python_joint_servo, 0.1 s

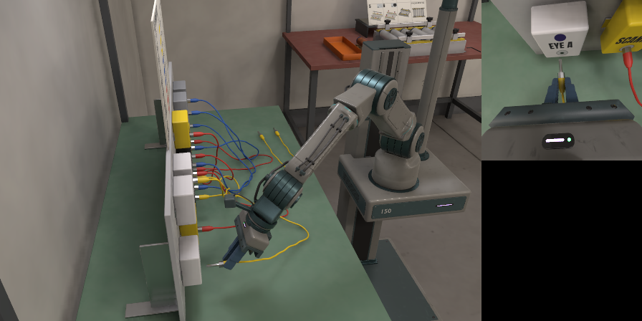R joints 46 44 -8 74 -24 37 54, 460 -600 100, 3 -56 -83, -100 -4 -1, 13. Torso joints 414. Base. Camera 1192 -649 821, -85 10 -52, 13 99 -2
arm.servo_j([0.803, 0.763, -0.131, 1.292, -0.424, 0.644, 0.946])
arm.gripper.move(0.013)
torso.move(0.414)
base.move(0.000, 0.000, 0.000)

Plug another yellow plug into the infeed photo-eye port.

arm.servo_j([0.806, 0.774, -0.140, 1.281, -0.423, 0.649, 0.954])
arm.gripper.move(0.000)
